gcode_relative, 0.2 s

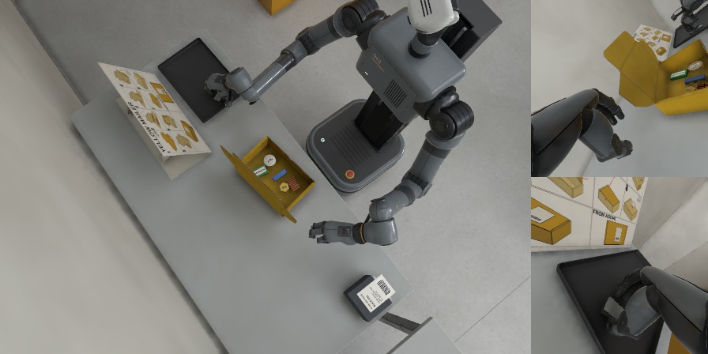R 548 -424 22, 1 0 -100, 47 -88 1, 41, tips 17 18 123, 26 75 125, 6 76 124, -13 40 66. L 576 270 194, 35 -9 -93, -68 66 -32, 40, tips 17 -19 123, 26 -75 125, 6 -75 125, -13 -40 67. Base. Camera 792 248 1511, -13 -18 -97, -81 58 0

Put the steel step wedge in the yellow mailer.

T1 G91 G1 X0.0 Y0.0 Z0.0 A0.0 B0.0 C0.0 S33.0
T1 M100 (thumb) 0.0 1.0 0.0
T1 M100 (index) -0.2 -2.7 0.0
T1 M100 (middle) 0.0 -2.6 0.0
T2 G91 G1 X0.0 Y0.0 Z0.0 A0.0 B0.0 C0.0 S40.5
